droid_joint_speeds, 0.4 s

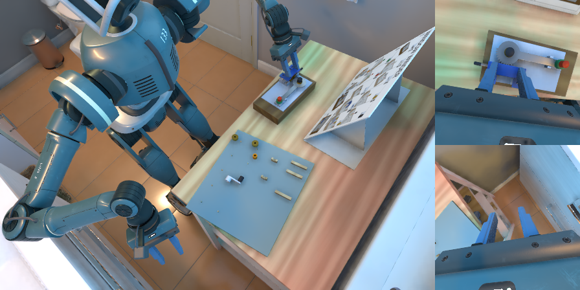R joints 33 71 -24 125 -122 95 67, 434 -380 159, 41 -19 -89, -49 -87 -4, 41. L joints 91 96 -103 128 -108 57 26, 383 384 93, 41 -8 -91, -17 -98 0, 38. Torso joints 364. Base. Camera 676 -365 894, -37 36 -86, 82 57 -12

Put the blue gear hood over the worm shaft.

[0.00, 0.00, 0.00, 0.00, 0.00, 0.00, 0.00, 0.63, -0.05, -0.02, -0.04, -0.02, -0.07, -0.08, 0.03, 0.75, 0.000, 0.000, 0.000, 0.000]
